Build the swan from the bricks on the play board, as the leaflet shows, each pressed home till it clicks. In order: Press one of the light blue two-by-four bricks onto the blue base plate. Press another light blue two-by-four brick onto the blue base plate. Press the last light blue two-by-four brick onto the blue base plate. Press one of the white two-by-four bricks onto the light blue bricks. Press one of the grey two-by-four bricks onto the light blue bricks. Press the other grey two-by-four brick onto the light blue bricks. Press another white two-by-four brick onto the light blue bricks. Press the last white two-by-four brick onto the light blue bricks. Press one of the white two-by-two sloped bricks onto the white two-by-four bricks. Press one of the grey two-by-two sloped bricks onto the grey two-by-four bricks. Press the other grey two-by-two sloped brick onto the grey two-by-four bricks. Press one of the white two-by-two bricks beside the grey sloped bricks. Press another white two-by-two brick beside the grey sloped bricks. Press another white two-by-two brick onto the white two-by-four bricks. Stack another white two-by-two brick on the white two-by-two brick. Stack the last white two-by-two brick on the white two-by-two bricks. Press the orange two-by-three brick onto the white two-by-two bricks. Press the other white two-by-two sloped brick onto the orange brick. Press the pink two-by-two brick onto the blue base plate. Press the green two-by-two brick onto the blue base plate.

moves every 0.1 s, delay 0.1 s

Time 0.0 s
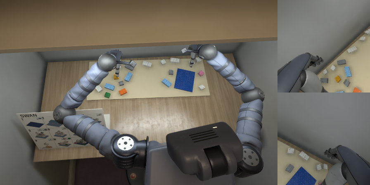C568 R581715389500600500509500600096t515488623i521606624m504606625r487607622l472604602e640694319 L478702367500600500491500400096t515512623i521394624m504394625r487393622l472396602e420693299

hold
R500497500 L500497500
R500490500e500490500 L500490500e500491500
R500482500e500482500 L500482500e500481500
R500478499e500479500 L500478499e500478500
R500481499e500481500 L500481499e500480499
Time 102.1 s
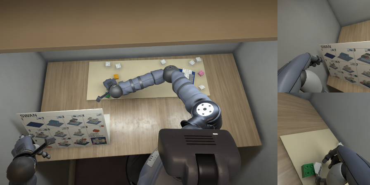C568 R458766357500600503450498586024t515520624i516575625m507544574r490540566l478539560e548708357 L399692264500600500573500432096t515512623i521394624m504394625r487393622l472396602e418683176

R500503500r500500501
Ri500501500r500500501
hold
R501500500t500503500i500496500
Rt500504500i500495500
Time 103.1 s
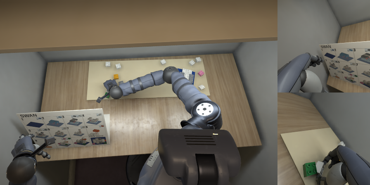C568 R458768357500600503450497586017t515523624i515568626m507544574r490540567l478539560e548709356 L399692264500600500573500432096t515512623i521394624m504394625r487393622l472396602e418683176

Rt500508499i501491498m500500498r500500497l501500498
Rt501513497i502486496m500500497
Rm500500497r500500497l501500497
Rt501515496i502485496m500500497r500500497
Rm500500497r500500497l501500497
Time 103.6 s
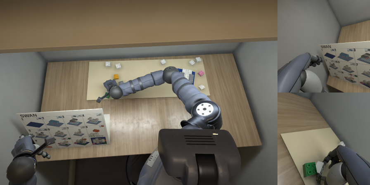C568 R458768357500600503450497586015t515525624i515566625m507544571r490540563l479539557e548709356 L399692264500600500573500432096t515512623i521394624m504394625r487393622l472396602e418683176

Rm500500497r500500497
Rt501514497m500500497r500500497l500500498
Rm500500497r500501497l500500498
R500498500
R501491500500501502500m500500497r500501498l500501498
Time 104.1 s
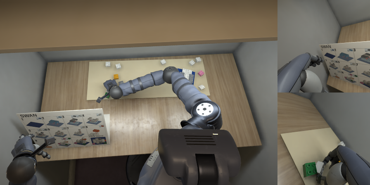C568 R458768357500600503450497586015t515525624i515566625m507544566r490540558l479539553e548709356 L399692264500600500573500432096t515512623i521394624m504394625r487393622l472396602e418683176

R503483502498501503500e507492507
R511477505496502506500e518490511
R520475510495504509500m500501499r499501499l500501499e533490514
R532480516493505511500
R541485520492505513500
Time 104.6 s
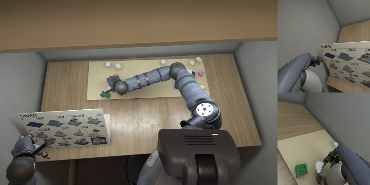C568 R464757360489599498454497589016t515525624i515566625m507545563r490541557l478541551e556706360 L399692264500600500573500432096t515512623i521394624m504394625r487393622l472396602e418683176

R546492522492505514500r500502499l500501500
R547497522492505514500
R547501522493505514500e565481497
R546503522493506514500e560477493
R545508522493506514500e555477489
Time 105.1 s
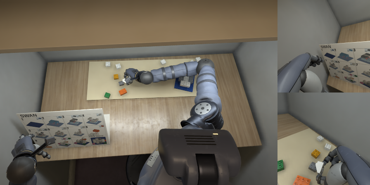C568 R488755371463592487464498593016t515525624i515566625m507545563r490543556l478542551e591699362 L399692264500600500573500432096t515512623i521394624m504394625r487393622l472396602e418684176

R543512521494505514500e546479487
R536517517495505513500e533484489
R527521512496504511500e521495490
R516521507497503508500e510504493
R507519503498502505500
